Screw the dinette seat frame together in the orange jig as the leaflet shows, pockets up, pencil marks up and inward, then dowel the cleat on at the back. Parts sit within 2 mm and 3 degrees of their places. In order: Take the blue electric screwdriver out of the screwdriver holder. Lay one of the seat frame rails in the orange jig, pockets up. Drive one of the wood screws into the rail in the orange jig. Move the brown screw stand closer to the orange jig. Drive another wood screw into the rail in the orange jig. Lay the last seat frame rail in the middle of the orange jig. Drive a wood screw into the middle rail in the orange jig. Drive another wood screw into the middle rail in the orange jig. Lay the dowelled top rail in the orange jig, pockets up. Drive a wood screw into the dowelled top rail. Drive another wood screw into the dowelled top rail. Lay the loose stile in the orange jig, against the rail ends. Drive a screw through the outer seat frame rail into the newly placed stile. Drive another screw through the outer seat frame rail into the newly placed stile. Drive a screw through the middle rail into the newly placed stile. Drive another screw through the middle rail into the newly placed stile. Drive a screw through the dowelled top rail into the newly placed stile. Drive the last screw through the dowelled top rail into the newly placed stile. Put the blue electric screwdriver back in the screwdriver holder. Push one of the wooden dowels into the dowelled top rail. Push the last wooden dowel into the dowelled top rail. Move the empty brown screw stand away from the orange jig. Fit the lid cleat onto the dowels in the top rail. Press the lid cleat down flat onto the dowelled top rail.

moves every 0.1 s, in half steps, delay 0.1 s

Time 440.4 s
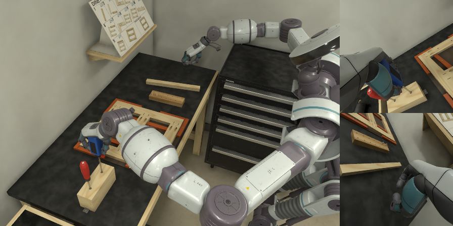C542 R539768667483596520409492459008t524538634i526579635m509554593e680696652 L434735450497600504593504463035t516470653i529415655m507414654e542690357

R500500500 L500552500
L502538499
L502520499
hold
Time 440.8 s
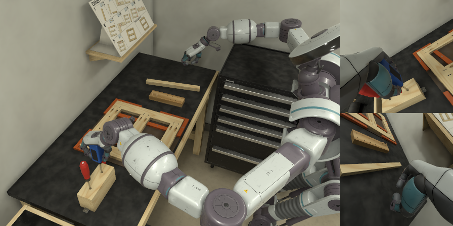C542 R539768667483596520409492459008t524538634i526579635m509554593e680696652 L434742450497600504593504463035t516470653i529415655m507414654e542693356

hold
hold
R488500483501498502500 L501500502t505481496i500512497m500509497
R470500464501496502500 Lt500499500i500501500m500501500
R449500442501492502500 Lt500501500i500499500m500499500
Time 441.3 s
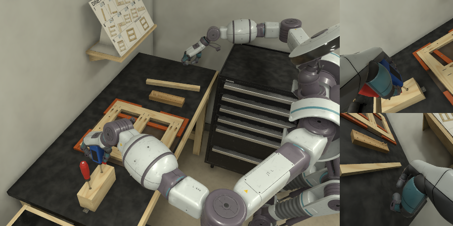C542 R536768663482596520410492458008t524538634i526579635m509554593e678697652 L434742450497600504593504463037t517471653i529414655m507413654e542693356

R435500426503490501500e443498501
R424500413503490501500e436498500 Lt499500500i500499500m500499500
R419498406503488503500e425500497 L499496498m500499500
R418500404501488504500e426504495 L499476498t500504500i500495500m500495500
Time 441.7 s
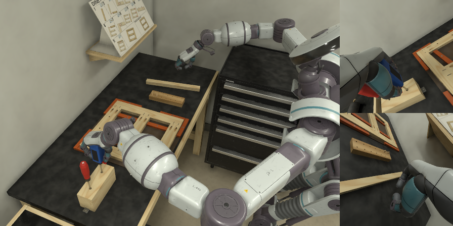C542 R523768649480596520413492452008t524538634i526579635m509554593e665697652 L434742450497600504593504463041t516473653i529412655m507411654e542693356

R418496404501490504500e421502493 L500446500t503508499i500492499m500491500e502478499
R418496404501490504500e417504489 L503410501t504510499i501490499m499489500e498468505
R418496404501488504500e415504484 L502386499t504510500i501490500m499488501e492464507
R421500405501490504500e415504482 L500384500t503508500i501492500m499490500e493466511
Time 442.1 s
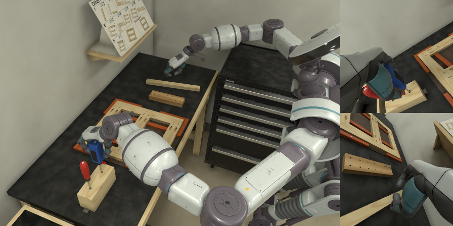C542 R506768628476595519417490445008t524538634i526579635m509554593e648697649 L434729450497600504593505463058t519481653i529403654m506401654e542687357

R422500409501490504500e418504479 L499394498i500495500m500495500
R431506421501492504500e426508478 L498420488500498500500m500499500
R443512436501492504500e437510478 L496444472m500502500
R460528453 L494474443497494499500
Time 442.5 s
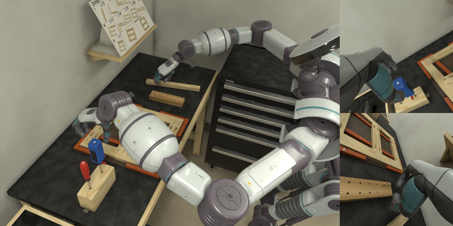C542 R491768610473595518421489440008t524538634i526579635m509554593e632699644 L434709449497600504593505463071t521487653i530397655m506395654e541682358

R473536465501496502500 L493490415497492497500
R485542482 L492504390497490497500m500501500
R494538494 L490508374497488499500
R499524498 L490510372497488499500
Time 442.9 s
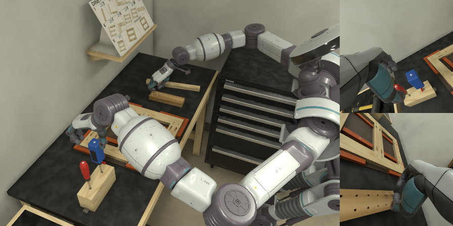C542 R486776604472594518422489438008t524538634i526579635m509554593e627703642 L433707430498600502595503469071t521488653i530397655m506396654e548683350

L490508384499490498500
L493506411499492498500e527498473
L495504440497494499500
L497500474
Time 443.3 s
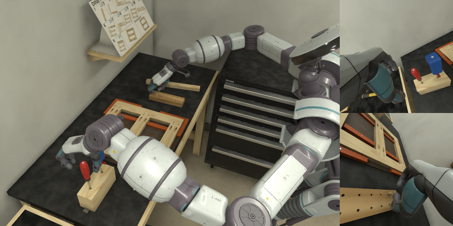C542 R486778604472594518423489438008t524538634i526579635m509554593e627704642 L431709408499600502597501475070t521488653i530397655m506397654e554684345

hold
hold
L500500500
R500502500
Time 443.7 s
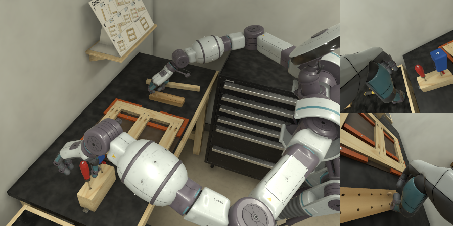C542 R486778604472594518423489438008t524538634i526579635m509554593e627703642 L431709406499600501597501476070t521488653i530397655m506397654e554684345

R502516499
R502530499e495506498
R502536499
R498530501
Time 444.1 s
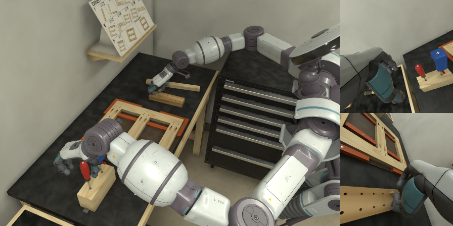C542 R486782604472594518423489438008t524538634i526579635m509554593e626705641 L431709406499600501597501476070t521488653i530397655m506397654e554684345

R500520500
hold
hold
R500502500
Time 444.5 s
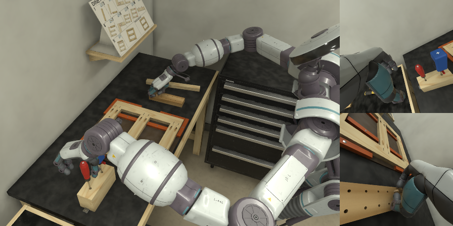C542 R486785604472594518423489438008t524538633i526579635m509554593e626706641 L431709406499600501597501476070t521488653i530397655m506397654e554684345

Rt500503500i500499500
Rt500506500i500495500
hold
Ri500495500
Ri500495500
Rt500502500i500495500
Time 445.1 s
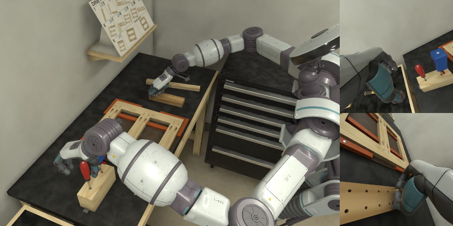C542 R486785604472594518423489438000t524544633i527573635m509554593e626706641 L431709406499600501597501476070t521488653i530397655m506397654e554684345

Rt500502500i500495500
Rt500503500i500495500
Rt500501499i500499499
Rt501504497i501496497m500500497
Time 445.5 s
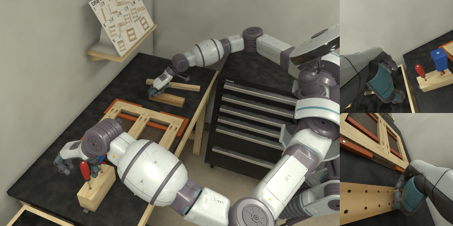C542 R486785603472594518423489438000t524545634i527569636m509554593e626706641 L431709406499600501597501476070t521488653i530397655m506397654e554684345

Rt501507496i501494496m500499496
hold
Rt501505498i501495498m500500496
Rt501502499i500498499m500500496
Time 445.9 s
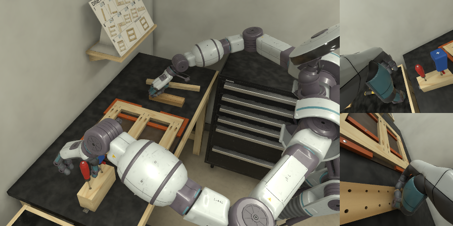C542 R486785604472594518423489438000t524546632i527569634m509553589e626706641 L431709406499600501597501476070t521488653i530397655m506397654e554684345

Rm500500496
Rt501503499m500500496
Rm500500496
R500496500
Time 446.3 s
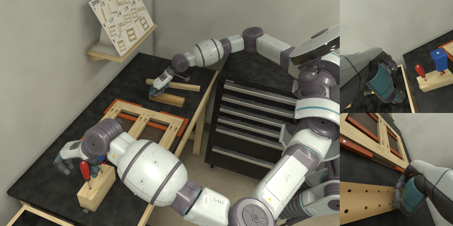C542 R486785604472594518423489438000t524545633i527569635m509554583e626706641 L431709406499600501597501476070t521488653i530397655m506397654e554684345

R500476500m500501497
R500454500
R499440498
R497444491e496472501
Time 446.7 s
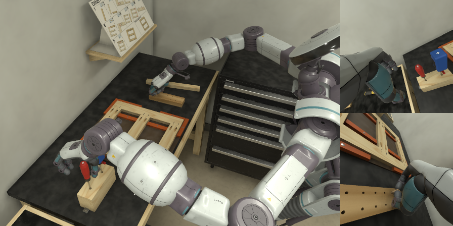C542 R486779604472594518423488438000t524545633i527569635m509555580e627703642 L431709406499600501597501476070t521488653i530397655m506397654e554684345

R482458473500502500500e476474494
R465472449500504500500
R446494422499506498500i501497499m500501500
R431498404500508500500
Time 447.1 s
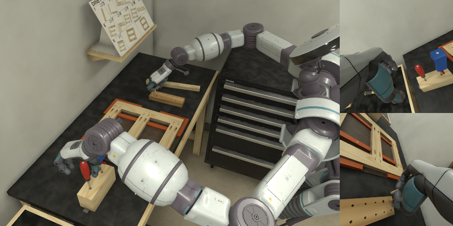C542 R480771594472594518421488440000t524545633i527569635m509555580e619700639 L431709406499600501597501476070t521488653i530397655m506397654e554684345

R424508391502510499500e406502445
R421508388502512499500t500504498i500496498m500500499e400504436
R421504386501512502500t501505498i500495498e403508431
R421506386501512502500t501506498e404514424
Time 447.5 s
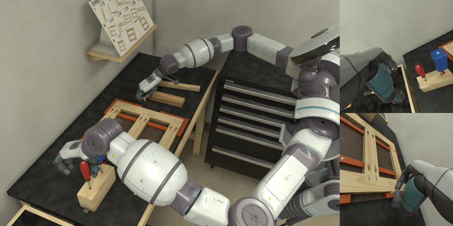C542 R466772574475595520417489445000t524545633i527569635m509556580e599701626 L431709406499600501597501476070t521488653i530397655m506397654e554684345

R419502389501512502500t501507497i501494497e405512415
R421502386501512502500i501493497e409514407 L500500500
R421504386501512502500e413514400
R421504388501512502500t501508497e417512394
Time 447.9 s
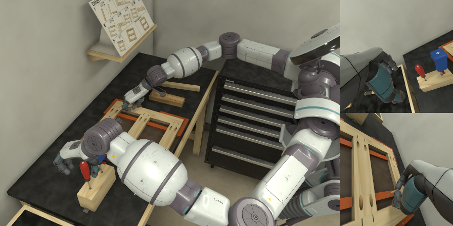C542 R450773550476595522413489452000t524546633i527568635m509556579e581703606 L431709406499600501597501476070t521488653i530397655m506397654e554684345

R430506400501510502500e430512400
R442510417503508501500e444512410
R461514444503506503500e464512434
R476516468501504504500
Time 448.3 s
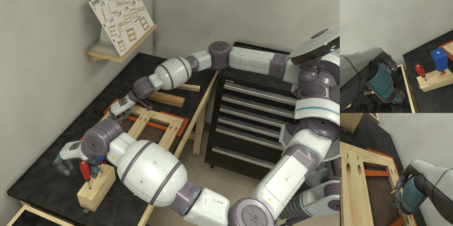C542 R437774531478595524410490458000t524546633i527568635m509556579e568705587 L431709405499600501597501476070t521488653i530397655m506397654e554684345

R490514491
Rt502505497i501495497m500500499
Rt501503498i500497498
R500500500
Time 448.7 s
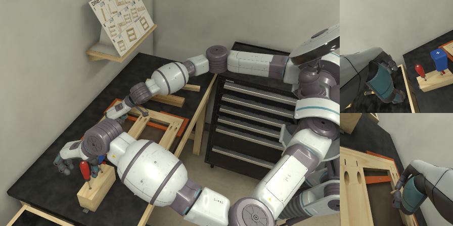C542 R435776528477594524409489459000t524546633i527568635m509556578e568707585 L431709406499600501597501476070t521488653i530397655m506397654e554684345

R497502499i501497499m500500501
R482502502
R463502509
R447502513501500502500
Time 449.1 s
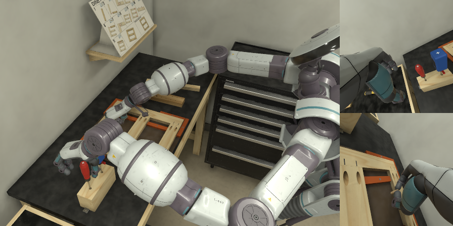C542 R433777528477594524409489459000t524545633i528569635m509556579e566707582 L431709406499600501597501476070t521488653i530397655m506397654e554684345

R441504513t501505498i500496498
R439506514501500504500i500495498
R441506513t501506497i500494497
R451506511503500503500t501507497i501494497m500500499
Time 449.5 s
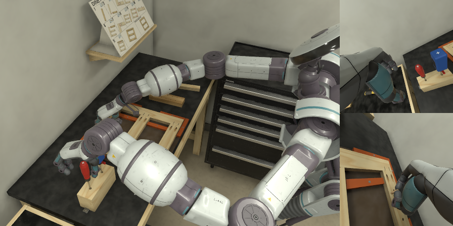C542 R421777531476594524409488459000t524546633i527568635m509556579e561710568 L431709406499600501597501476070t521488653i530397655m506397654e554684345

R462508507t501508496i501493496
R476516504t502508496
R488522502t502509496
R495520504
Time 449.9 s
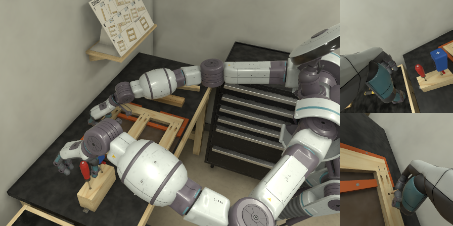C542 R414780533476594525410488459000t524546633i527568635m509556578e559712557 L431709405499600501597501476070t521488653i530397655m506397654e554684345

R498512501t501506498i501495498
R498508501501500502500t501504499i501497499
R499508498m500500501
R500510500t501504498
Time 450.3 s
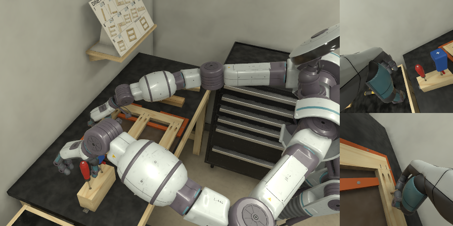C542 R413783533475593526410487459000t524545633i528568635m509556579e559714556 L431709406499600501597501476070t521488653i530397655m506397654e554684345

R500508500
R499508498t501506497i500496498
Ri500495497
R499506498t502507497i501494497m500500499
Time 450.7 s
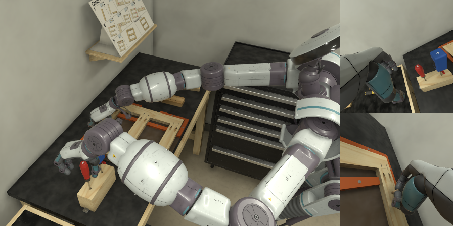C542 R414783533475593526410487459000t524546633i527568635m509556579e559714556 L431709406499600501597501476070t521488653i530397655m506397654e554684345

Rt502508497
Rt503510495i502491496
R499512498t503516492i502486493m500500501
R499516498t503517491i502485491
R499522498i500485491
R497524499t504517492m500500499
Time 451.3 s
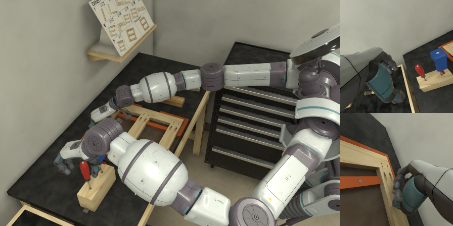C542 R414785533475593526410487459000t522547632i532567635m509556579e559715556 L431709406499600501597501476070t521488653i530397655m506397654e554684345

R496530501t506516492
R494532502
R494536502
R497536503t505516493
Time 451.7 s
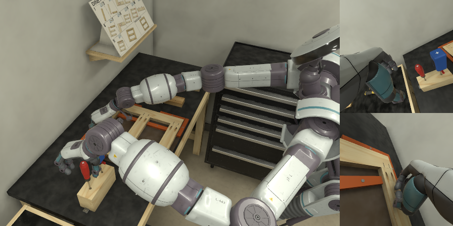C542 R414786532474593525410486459000t521546631i529567635m509556578e559716554 L432708405499600501597501476070t521488653i530397655m506397654e554684345

R497534503
hold
hold
R498518501t504513495i501489494e498496501
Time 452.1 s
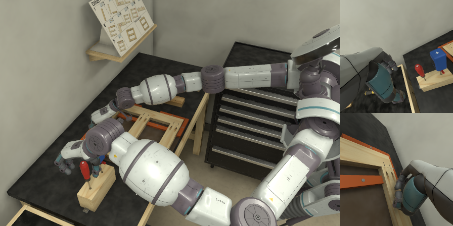C542 R414787533474593525410486459000t521545632i529567634m509556578e559716553 L432709405499600501597501476070t521488653i530397655m506397654e554684345

R498504501t501504498i500496498
R498500501t500499500i499500500
R498496501i499501500
Rt500499500i500502500
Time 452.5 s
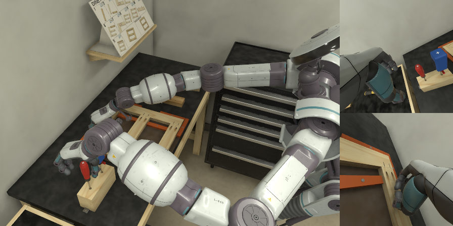C542 R413786533475593526410487459000t521544632i529567635m509556578e559715556 L431709406499600501597501476070t521488653i530397655m506397654e554684345

R499494503t500499500i500502500
R500494500t500497500i500504500
R500484500t501493500i499509500m500499504
R500458500t502493501i498509501m500499507
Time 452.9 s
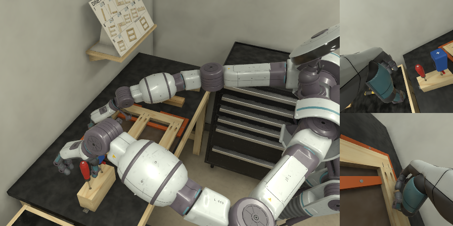C542 R413785533475593526410487459001t521542632i529571635m509555578e559714556 L431709406499600501597501476070t521488653i530397655m506397654e554684345

R501430502t502496501m500500507
R506430506500502500500t501500501i498502501m500500508
R516450515499504498500i499501500m500500507
R534472536499508498500t501501500m500500506e522472577
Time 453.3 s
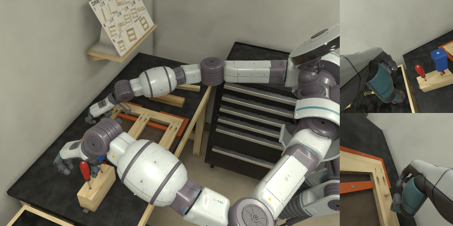C542 R414772534475593526409487460009t523537633i527578636m509555588e559707564 L431709405499600501597501476070t521488653i530397655m506397654e554684345

R553484558499510498500e537474608
R574494582499514498500e551478628
R589500593497518499500e562486631
R594500600497520499500e571488625
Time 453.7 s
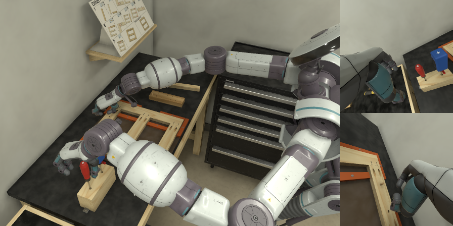C542 R426769547478593528406487468009t524538633i527579635m509555592e569702589 L431709406499600501597501476070t521488653i530397655m506397654e554684345

R596500599499520496500m500500501e572490612
R594504600499520496500e573494601
R592500601499522496500e576492594
R594500600499522496500e577492585
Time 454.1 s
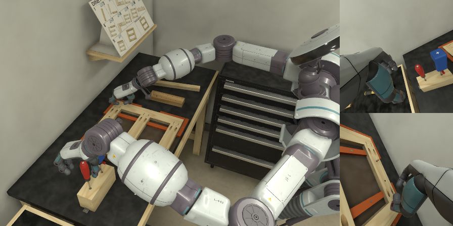C542 R447769570483594530402487484009t524538633i527579635m509555593e584701611 L431709405499600501597501476070t521488653i530397655m506397654e554684345

R594500600499522496500e580494580
R592498603499522496500e582492573
R594502600499520496500e585494569
R585500593499520498500e579494559
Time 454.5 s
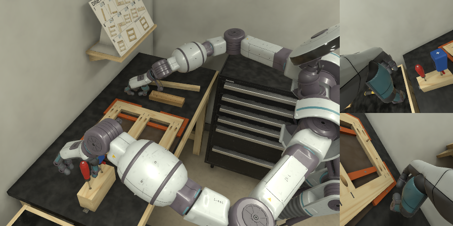C542 R464768589488594532401488497009t524538633i527579635m509555593e601699627 L431709406499600501597501476070t521488653i530397655m506397654e554684345

R577512583499518496500e570502547
R557522562499514498500e552506532
R540538545499510498500
R523550523
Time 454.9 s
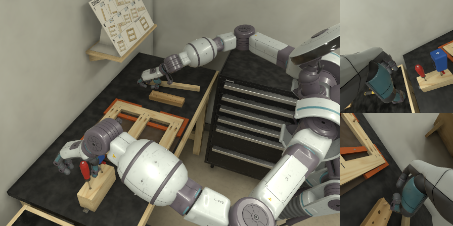C542 R479772605492594532401488509009t524538633i527579635m509555593e613701635 L431709406499600501597501476070t521488653i530397655m506397654e554684345

R509544512
R501528502
R500512500
R500500500500502500500
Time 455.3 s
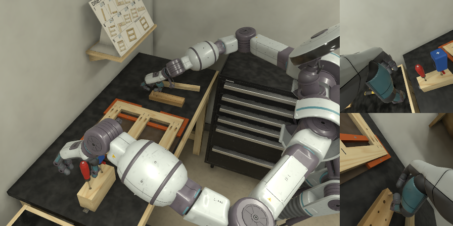C542 R480778607492594532401489509009t524538633i527579635m509555593e614704635 L431709406499600501597501476070t521488653i530397655m506397654e554684345

hold
hold
R500514500
R500528500
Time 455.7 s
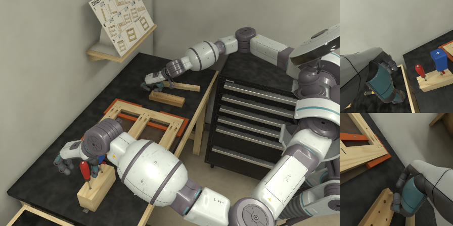C542 R481779607493594532401489510009t524538633i527579635m509555593e614705635 L431709406499600501597501476070t521488653i530397655m506397654e554684345

R500536500e494512496
R498530501
R499518498
hold
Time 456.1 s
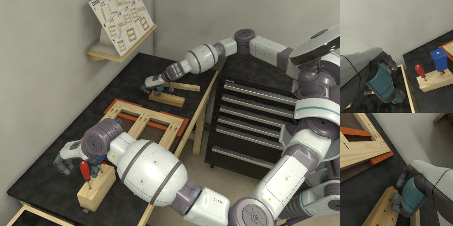C542 R480785607493594532401489510009t524538633i527579635m509555593e613707634 L431709406499600501597501476070t521488653i530397655m506397654e554684345

R500502500i499500500
hold
Rt500501500i500498500
Rt500504500i501495500
hold
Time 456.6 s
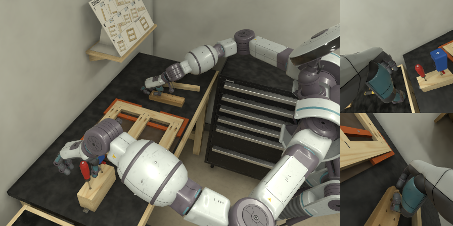C542 R481785606493595532401489510008t524538633i526578635m509555593e613707634 L431709406499600501597501476070t521488653i530397655m506397654e554684345

Ri500495500
Rt500503500i500495500
Ri500495500
Rt500503500i500495500
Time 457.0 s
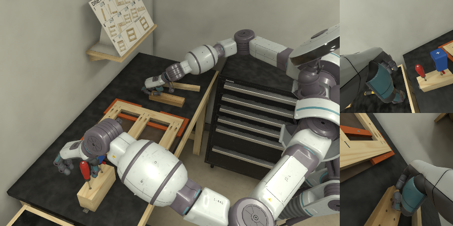C542 R481785607493594532401489510000t524543633i527571635m509555593e613707634 L431709406499600501597501476070t521488653i530397655m506397654e554684345

Rt500503500i500495500
Rt500500501i500499500
Rt501502499i501498498m500500499
Rt501505497i501495497m500499496
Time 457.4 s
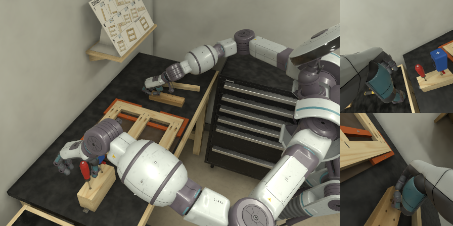C542 R480785607493594532401489510000t524543634i527569636m509555593e613707634 L431709406499600501597501476070t521488653i530397655m506397654e554684345

Rt501508496i501493496
Rt501504498i501496498m500500496
Rt500503499i500497499m500500496
Rm500500496
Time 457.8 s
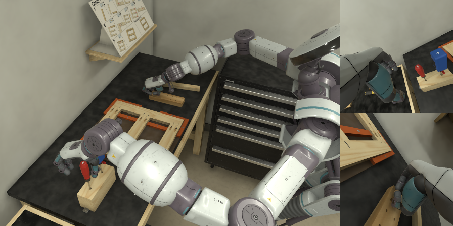C542 R480785607493594532401489510000t524545632i528568635m509554588e613707634 L431709406499600501597501476070t521488653i530397655m506397654e554684345

Rm500500496
Rt501503499m500500496
hold
Rm500500496
